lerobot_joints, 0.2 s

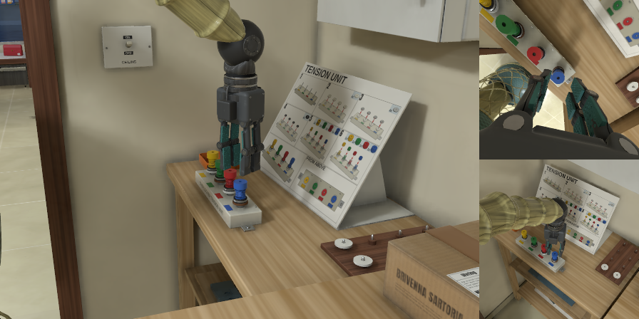R joints 154 -14 29 99 -2 -52 161, 653 137 90, 0 0 -100, 78 -62 0, 39. Torso joints 488. Camera 700 -866 443, -5 94 -33, 100 5 0
{"j1.pos": 154.0, "j2.pos": -14.0, "j3.pos": 29.1, "j4.pos": 99.2, "j5.pos": -1.8, "j6.pos": -51.6, "j7.pos": 161.5, "grip.pos": 35, "t1.pos": 488.2}

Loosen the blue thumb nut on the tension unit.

{"j1.pos": 152.0, "j2.pos": -13.7, "j3.pos": 30.1, "j4.pos": 99.3, "j5.pos": -4.2, "j6.pos": -50.1, "j7.pos": 163.7, "grip.pos": 35, "t1.pos": 489.0}
